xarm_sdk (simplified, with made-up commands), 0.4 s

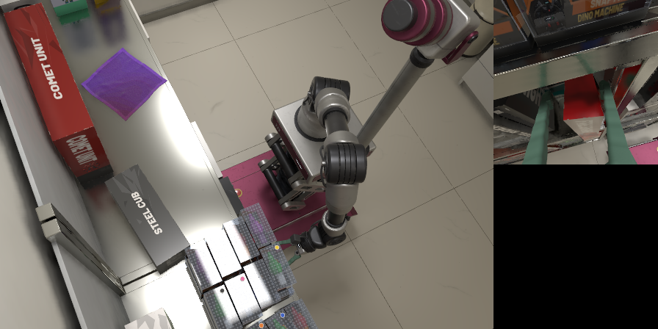R 442 366 290, 83 -8 -55, -9 -100 1, 96. Camera 764 551 1837, -26 -31 -91, -89 45 10
arm.set_servo_cartesian([441.8, 366.3, 289.5, 179.0, -56.5, -4.6])
arm.set_gripper_position(850)

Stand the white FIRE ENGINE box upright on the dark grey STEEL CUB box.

arm.set_servo_cartesian([469.2, 352.7, 265.0, 178.8, -57.0, -8.1])
